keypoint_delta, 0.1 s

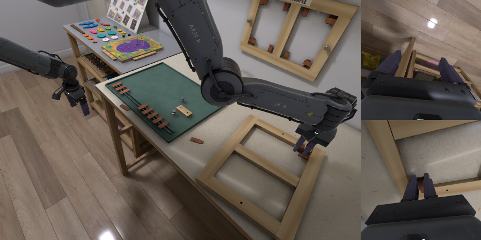R 449 544 441, -1 100 1, -77 -1 63, 18. L -462 701 778, 0 100 0, -82 0 58, 94. Base. Camera 1395, 4 69 72, 100 -6 0

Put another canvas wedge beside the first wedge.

R512511489498500502505500496 L500500500499500501499500501 B500500500
